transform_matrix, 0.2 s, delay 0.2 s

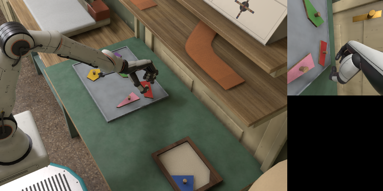R 745 7 875, 37 -55 -75, 83 56 0, 16, tips 24 40 154, 24 93 156, 9 61 105, -14 57 93, -31 55 84. Camera 197 -930 1980, 32 60 -73, 88 -47 0
matrix: -0.414 0.831 0.372 0.745 0.622 0.557 -0.550 0.007 -0.664 0.004 -0.748 0.875; gripper: 0.016; thumb: 0.024 0.040 0.154; index: 0.024 0.093 0.156; middle: 0.009 0.061 0.105; ring: -0.014 0.057 0.093; little: -0.031 0.055 0.084

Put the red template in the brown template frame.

matrix: -0.401 0.843 0.360 0.756 0.633 0.539 -0.557 0.054 -0.663 0.004 -0.749 0.855; index: 0.024 0.094 0.156; middle: 0.009 0.062 0.105; little: -0.030 0.056 0.084
